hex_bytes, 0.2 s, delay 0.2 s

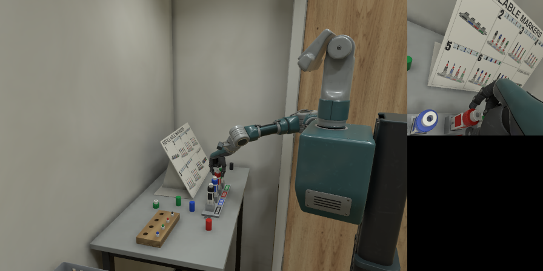R 68 503 1207, 1 100 0, -72 1 69, 17, tips 9 23 125, 21 66 126, 6 45 70, -10 42 61, -22 41 55. Base. Camera 617, 0 26 97, 100 -1 0

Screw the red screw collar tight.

800800800800800800FFF87787B7F47AD7757D9800800800800800800800800800800800800
